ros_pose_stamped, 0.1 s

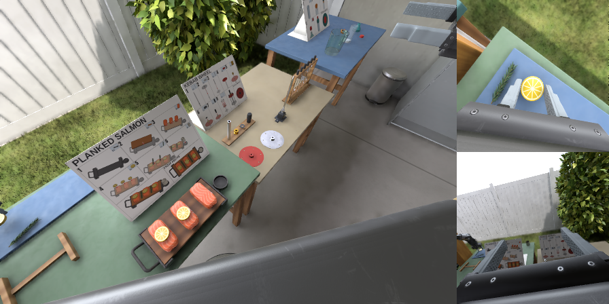R 449 -441 583, 76 64 -7, 64 -77 3, 110. L 477 741 61, 19 32 -93, 86 -50 0, 45. Base. Camera 122 -15 726, 56 -13 -82, -22 -98 0
right_pose: {position: {x: 0.4486, y: -0.4411, z: 0.5830}, orientation: {x: -0.684, y: -0.260, z: -0.644, w: 0.224}}
right_gripper: {position: 0.1100}
left_pose: {position: {x: 0.4766, y: 0.7411, z: 0.0613}, orientation: {x: -0.852, y: -0.489, z: -0.164, w: 0.096}}
left_gripper: {position: 0.0453}
base: {forward: 0.0000, left: 0.0000, turn_left: 0.000}

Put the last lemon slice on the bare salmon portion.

right_pose: {position: {x: 0.4479, y: -0.4416, z: 0.5832}, orientation: {x: -0.684, y: -0.259, z: -0.644, w: 0.224}}
left_pose: {position: {x: 0.4646, y: 0.7204, z: 0.0832}, orientation: {x: -0.862, y: -0.470, z: -0.166, w: 0.092}}
left_gripper: {position: 0.0435}
